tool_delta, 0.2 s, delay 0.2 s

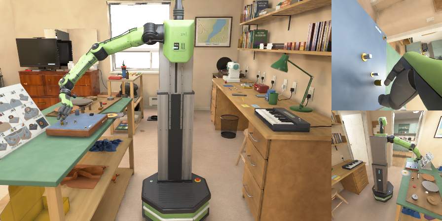R -586 391 1225, -40 81 -44, 75 0 -67, 12, tips 15 28 124, 15 66 126, 6 43 73, -10 40 66. Base. Camera 475, 0 27 96, 100 0 0

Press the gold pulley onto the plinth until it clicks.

R507499506504499506501t500501500i500499500m500501501r500500500 B500500500
